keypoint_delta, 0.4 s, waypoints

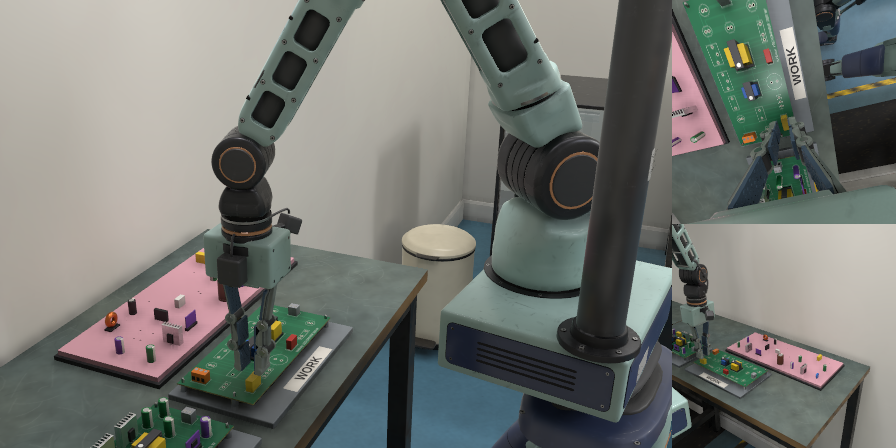R -114 572 903, -1 100 0, 92 1 -39, 17. Base. Camera 630, 0 39 92, 100 0 0

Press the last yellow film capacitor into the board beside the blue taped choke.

R465491607489499487509499516
